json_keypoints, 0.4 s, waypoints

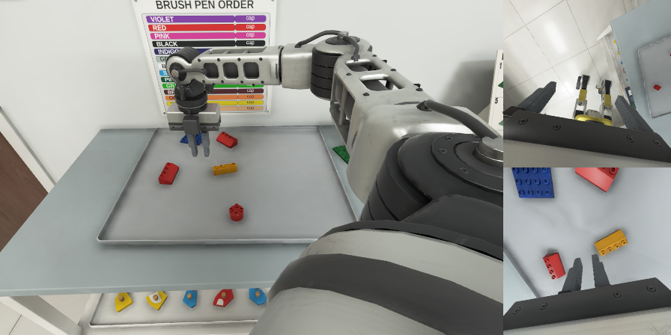R 493 -390 73, -1 0 -100, -82 -57 0, 19. L 375 153 387, 0 0 -100, 0 -100 0, 110. Base. Head -53 41. Camera 91 -68 445, 45 -61 -65, -80 -60 0
{"right": {"points": [493.7, -390.1, 192.6, 509.0, -378.7, 72.5, 476.9, -401.2, 72.7]}, "left": {"points": [374.6, 152.8, 506.6, 374.8, 87.8, 386.6, 374.7, 217.8, 386.6]}, "base": [0.0, 0.0, 0.000], "head": [-0.928, 0.709]}

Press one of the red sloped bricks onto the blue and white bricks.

{"right": {"points": [558.4, -319.0, 175.0, 575.4, -308.6, 55.0, 542.0, -329.3, 54.9]}, "left": {"points": [374.6, 152.9, 506.5, 374.8, 87.8, 386.5, 374.6, 217.8, 386.4]}, "head": [-0.927, 0.708]}
